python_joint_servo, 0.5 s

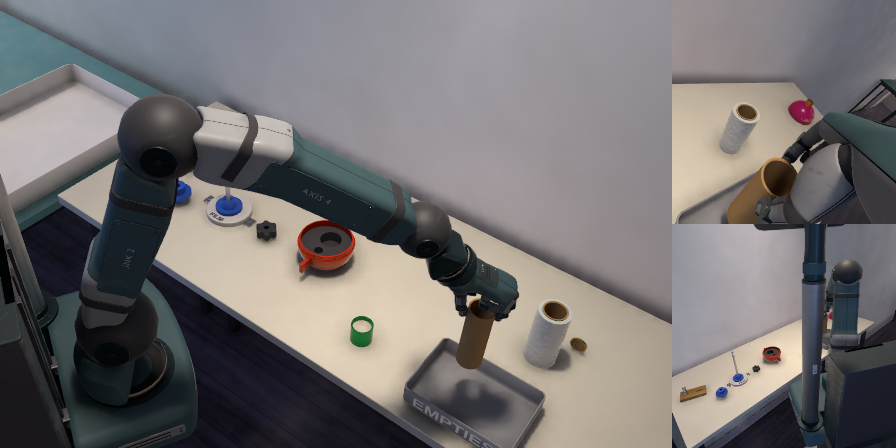R joints 21 11 110 20 17, 579 -169 200, 10 15 -98, 83 -56 0, 23, tips 16 20 124, 16 72 125, 6 45 63. Torso joints 608. Base. Camera 29 -733 1050, 34 66 -67, 91 -42 4
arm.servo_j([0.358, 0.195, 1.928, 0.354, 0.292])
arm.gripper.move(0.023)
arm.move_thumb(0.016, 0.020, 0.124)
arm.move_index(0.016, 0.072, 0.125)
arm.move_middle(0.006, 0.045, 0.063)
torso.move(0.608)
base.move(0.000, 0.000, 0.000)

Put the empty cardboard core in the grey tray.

arm.servo_j([0.415, 0.274, 1.912, 0.284, 0.287])
arm.gripper.move(0.008)
arm.move_thumb(0.017, 0.035, 0.121)
arm.move_index(0.018, 0.054, 0.121)
